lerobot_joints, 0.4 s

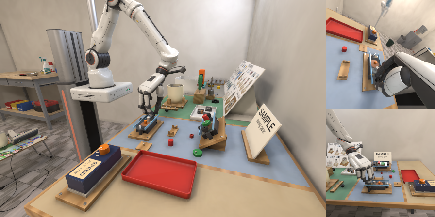R joints 4 27 114 -57 74 121, 491 -158 66, 0 0 -100, -54 -84 0, 13, tips 21 48 176, 35 83 179, 7 82 177, -14 60 79, -31 60 72. Torso joints 559. Base. Camera 774 -805 340, -31 89 -34, 95 32 -3
{"j1.pos": 4.2, "j2.pos": 27.3, "j3.pos": 114.2, "j4.pos": -56.9, "j5.pos": 74.4, "j6.pos": 121.4, "grip.pos": 10, "thumb_x.pos": 21.1, "thumb_y.pos": 48.0, "thumb_z.pos": 176.0, "index_x.pos": 35.1, "index_y.pos": 83.2, "index_z.pos": 178.8, "middle_x.pos": 7.4, "middle_y.pos": 81.9, "middle_z.pos": 177.0, "ring_x.pos": -14.2, "ring_y.pos": 60.3, "ring_z.pos": 79.4, "little_x.pos": -31.3, "little_y.pos": 59.6, "little_z.pos": 71.9, "t1.pos": 558.9, "forward.pos": 0.0, "left.pos": 0.0, "turn_left.pos": 0.0}

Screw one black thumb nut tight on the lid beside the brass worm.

{"j1.pos": 5.5, "j2.pos": 14.9, "j3.pos": 133.9, "j4.pos": -79.4, "j5.pos": 43.6, "j6.pos": 116.2, "grip.pos": 0, "thumb_x.pos": 22.7, "thumb_y.pos": 67.0, "thumb_z.pos": 171.7, "index_x.pos": 32.0, "index_y.pos": 73.8, "index_z.pos": 175.6, "middle_x.pos": 8.5, "middle_y.pos": 77.3, "middle_z.pos": 175.0, "ring_x.pos": -14.1, "ring_y.pos": 57.8, "ring_z.pos": 86.6, "little_x.pos": -29.8, "little_y.pos": 56.6, "little_z.pos": 78.1, "t1.pos": 559.1, "forward.pos": 0.0, "left.pos": -0.2, "turn_left.pos": 0.0}
